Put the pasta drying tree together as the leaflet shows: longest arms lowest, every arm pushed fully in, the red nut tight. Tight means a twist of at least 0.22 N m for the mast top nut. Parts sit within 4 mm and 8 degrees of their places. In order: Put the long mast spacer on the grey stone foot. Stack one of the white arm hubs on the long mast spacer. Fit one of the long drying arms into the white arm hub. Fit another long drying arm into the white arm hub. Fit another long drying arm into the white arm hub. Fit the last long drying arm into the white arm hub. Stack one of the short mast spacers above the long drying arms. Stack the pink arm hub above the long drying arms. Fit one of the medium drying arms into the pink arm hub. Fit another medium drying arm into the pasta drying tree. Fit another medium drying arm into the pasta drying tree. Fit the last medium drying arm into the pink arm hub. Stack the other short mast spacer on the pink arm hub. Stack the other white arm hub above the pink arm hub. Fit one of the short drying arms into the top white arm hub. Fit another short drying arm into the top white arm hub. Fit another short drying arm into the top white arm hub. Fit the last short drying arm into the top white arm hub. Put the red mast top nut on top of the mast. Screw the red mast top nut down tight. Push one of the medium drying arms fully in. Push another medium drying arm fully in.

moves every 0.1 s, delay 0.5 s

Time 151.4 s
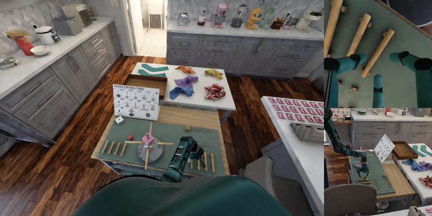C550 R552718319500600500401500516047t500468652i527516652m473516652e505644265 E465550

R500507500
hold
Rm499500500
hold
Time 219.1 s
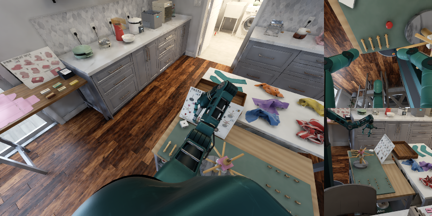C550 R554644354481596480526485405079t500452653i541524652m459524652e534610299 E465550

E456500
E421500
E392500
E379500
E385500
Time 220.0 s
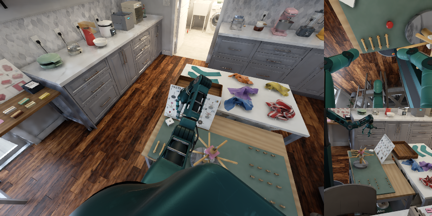C550 R513644365489596475555485418079t500452653i541524652m459524652e511610307 E447550

hold
hold
hold
hold
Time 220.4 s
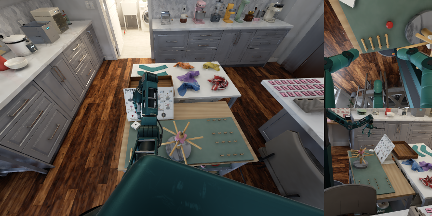C550 R464644361498596472581485443079t500452653i541524652m459524652e483610306 E426550

R491498507502499500500
R481495515504499500500
R470492525506498500500
R464491531508498500500
R459490534510498500500
R458489534512499500500
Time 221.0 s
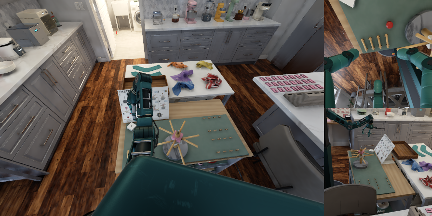C550 R462644361499596473582485444079t500452653i541524652m459524652e481610306 E425550

R463490529512499500500
R470492523511499500500
R479494517508499500500
R484495513506500500500
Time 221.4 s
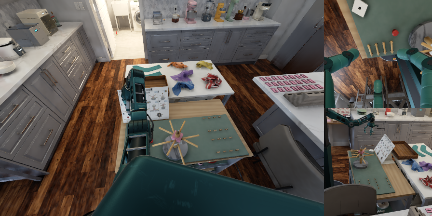C550 R449641372499598481583490445079t500452653i541524652m459524652e473599311 E425550

R492497508504500500500
hold
hold
hold
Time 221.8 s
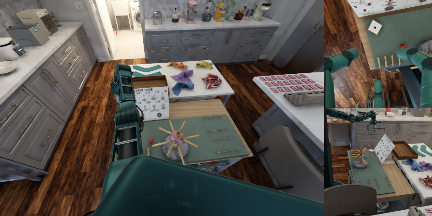C550 R435637383500600495584497446079t500452653i541524652m459524652e466589313 E425550

R500501500
R500504500e500506500
R499508500e500509499
R500513500e500515499
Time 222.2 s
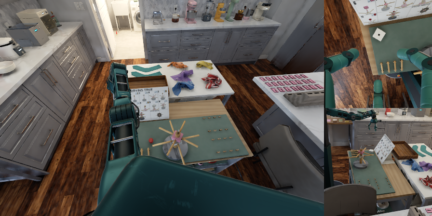C550 R432636386500600500584500446079t500452653i541524652m459524652e465587314 E425550

R500516500e500517499
R500522499e500523499
R500525500e500524499
R500529500e500526499
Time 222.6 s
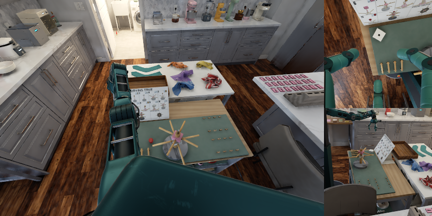C550 R432636386500600500584500446079t500452653i541524652m459524652e465588314 E425550

R500528500e500525499
R500525500e500524499
R500523500e500524500
R500523500e500524500
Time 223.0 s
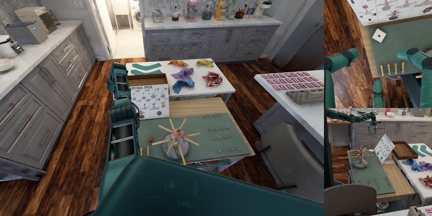C550 R432636386500600500584500446079t500452653i541524652m459524652e465587313 E425550

R500523500e500524500
R500525500e500525500
R500525500e500525499
R500525500e500525499
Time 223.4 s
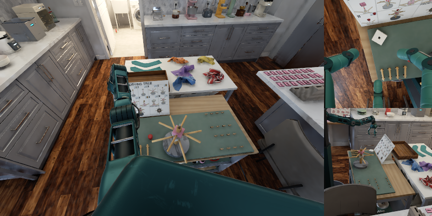C550 R432638386500600500584500446079t500452653i541524652m459524652e465589313 E425550

R499523500e500524500
R500523500e500524500
R500523500e500524500
R500523500e500525500
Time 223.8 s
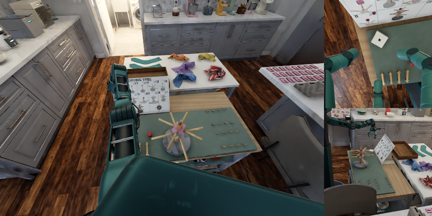C550 R432638386500600500584500446079t500452653i541524652m459524652e465589313 E425550

R500523500e500524500
R500524500e500525500
R500523500e500524500
R500523500e500525500
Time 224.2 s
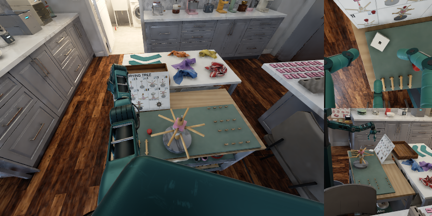C550 R432638386500600500584500446079t500452653i541524652m459524652e465589313 E425550

R500524500e500525500
R500525500e500525499
R500524500e500525500
R500523500e500524500
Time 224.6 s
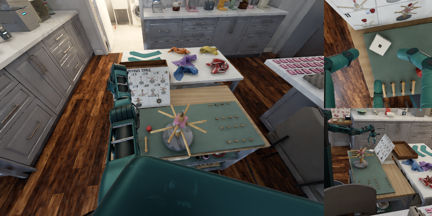C550 R432638386500600500584500446079t500452653i541524652m459524652e465589313 E425550

R500521500e500524500
R500517500e500523500
R500512500e500517500
R500508500
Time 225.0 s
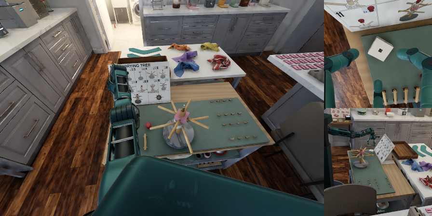C550 R432638386500600500584500446079t500452653i541524652m459524652e465589313 E425550

hold
hold
hold
hold
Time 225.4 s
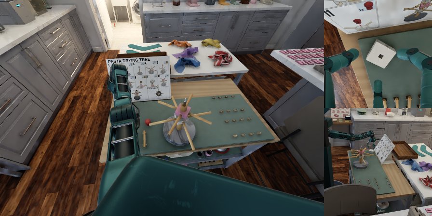C550 R432636386500600500584500446079t500452653i541524652m459524652e465588314 E425550

hold
R498510499
R498518498
R498523498
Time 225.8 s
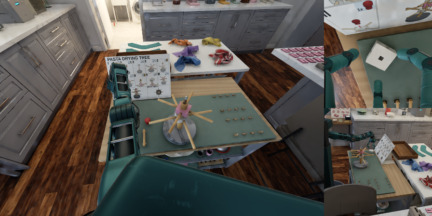C550 R432636386500600500584500446079t500452653i541524652m459524652e465587314 E425550

R499521500
R499518500
R500513500
R500507500
R500503500
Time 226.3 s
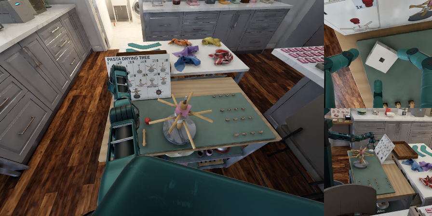C550 R432641386500600500584500446079t500452653i541524652m459524652e464589313 E425550

hold
hold
Rt500505500i496498500m504498500
R500500500500501500500
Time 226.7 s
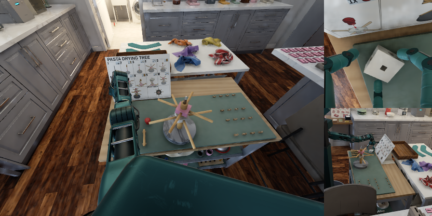C550 R431648386500600500584500446079t500452653i541524652m459524652e464590313 E425550

Rt500505500i496498500m504498500
Rt500506500i496497500m504498500
Rt500506500i496497500m504498500
Rt500506500i496497500m504498500
Rt500506500i499500500m500500501
Rt500506500m499500500
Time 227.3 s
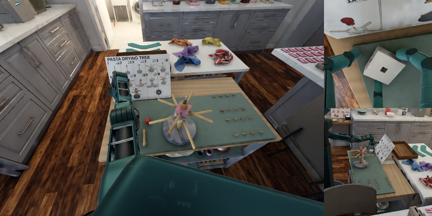C550 R431648386500600500584500445072t500456653i539522652m461522652e464590313 E425550

Rt500506500
Rt500506500
Rt500506500
Rt500506500
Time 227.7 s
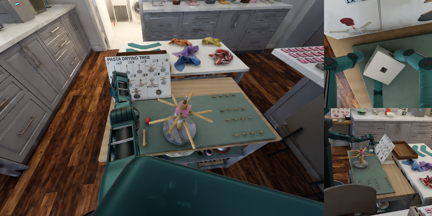C550 R431648386500600500584500445064t500463653i536521653m464521652e464590313 E425550

Rt500506500
Rt500506500
Rt500506500
Rt500502498i496498499m503498499
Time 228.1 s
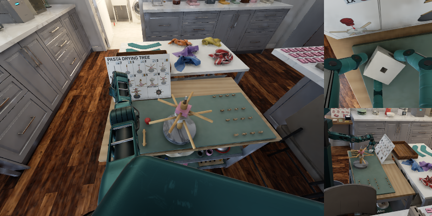C550 R431648386500600500584500445060t500471653i536521653m463521653e464590313 E425550

Rt500504498i491495498m508495499
Rt500506496i487492496m513493497
hold
hold
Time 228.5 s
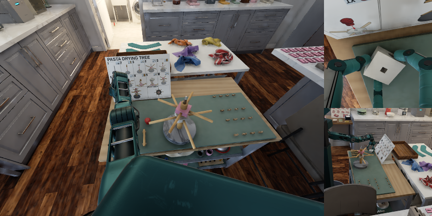C550 R431648386500600500584500445055t500478653i536521653m463522653e464590313 E425550

R500499499i488494497
R500496499m512494497
R500493500i488494497m512494497e501495499
R500488500i488494497m512494497e500488500
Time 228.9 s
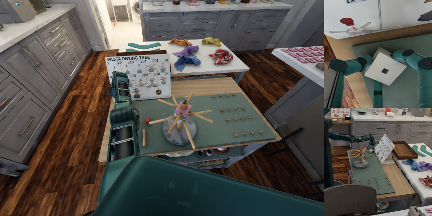C550 R431648386500600500584500445050t500481651i534520652m464521652e464590313 E425550

R500484500e501483500
R500481500t500504499i488494497m512495497e501482499
R500478500i488494497m512495497e500482500
R500478500i488494497m512495497e500483500
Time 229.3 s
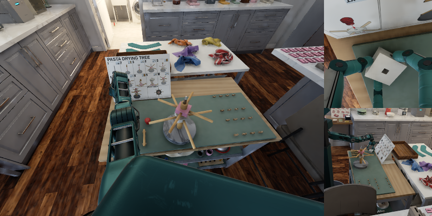C550 R431647385500600500584500445050t500481651i534520652m464521652e464590312 E425550

R500480500i488494497m512495497e500484499
R500483500i488494497m512495497e500484499
R500484499i488495497m512495497e500484499
R500482499i488495497m513495497e501482499
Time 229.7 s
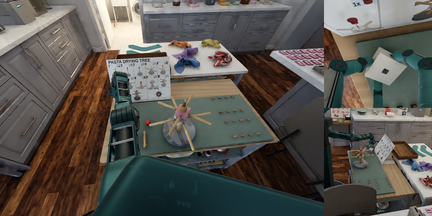C550 R431647386500600500584500445050t500481651i534520652m464521652e464589313 E425550

R500480500i488495497m513495497e500480500
R500482500i488495497m513496497e500482500
R500484500i488495497m513496497e501484500
R500485500i488495497m513496497e501485499
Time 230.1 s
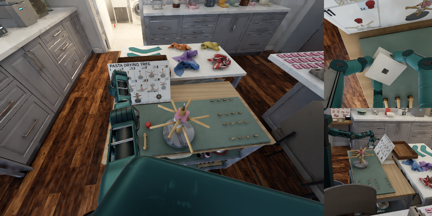C550 R431646386500600500584500445050t500481651i534520652m464521652e464589313 E425550

R500485500i488495497m513496497e501484499
R500483500i488495497m513496497e501483499
R500483499i488495497m513496497e500483499
R500481499i488495497m513496497e500482499
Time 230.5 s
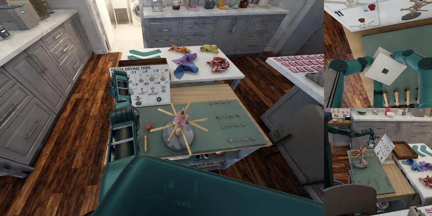C550 R431646386500600500584500445050t500481651i534520652m464521652e464589313 E425550

R500480500i487495497m513496497e501480499
R500481500i487495497m513496497e500481500
R500481500t500504499i488495497m513496497e500482500
R500482500i488495497m513496497e500483500
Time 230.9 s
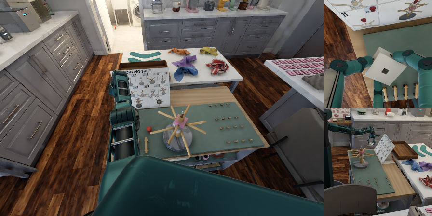C550 R431646386500600500584500445050t500481651i534520652m464521652e464589313 E425550

R500484500i488495497m513496497e500484500
R500485500i487495497m513496497e501484499
R500485500i487495497m514496497e501484499
R500483500t500503498i487495497m514496497e501484499
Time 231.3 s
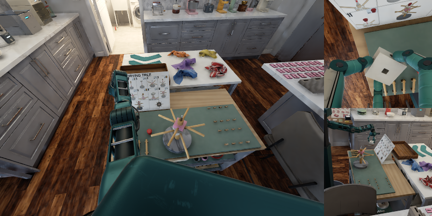C550 R431646385500600500584500445050t500481651i534520652m464521652e464589313 E425550

R500483499i488495497m514497497e501484499
R500482499i488495497m514497496e500482499
R500481500i488495497m514497497e500480500
R500481500i488496497m514497497e500481500
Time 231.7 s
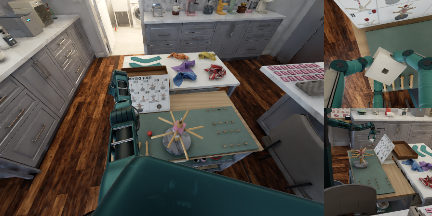C550 R431646386500600500584500445050t500481652i534520652m464521652e464589313 E425550

R500481500i488496497m513497497e500482500
R500483500t500503499i488496497m513497497e501483499
R500484500i488496497m514497497e500483500
R500483500i488496497m514497497e500484499
